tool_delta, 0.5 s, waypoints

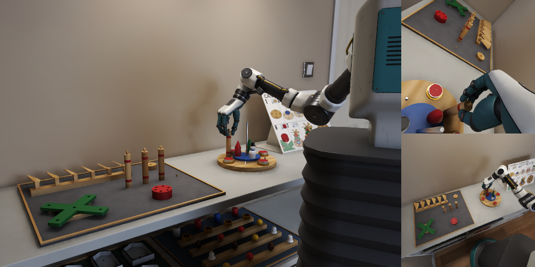R 115 258 1282, 1 100 0, -90 1 -43, 13, tips 15 33 124, 24 59 126, 6 61 125, -9 40 64, -21 39 57. Base. Camera 1205, 0 20 98, 100 0 0

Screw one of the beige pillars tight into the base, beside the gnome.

R500500500501501572487t500506498i499497499m500496498r500500495l501500497 B500500500
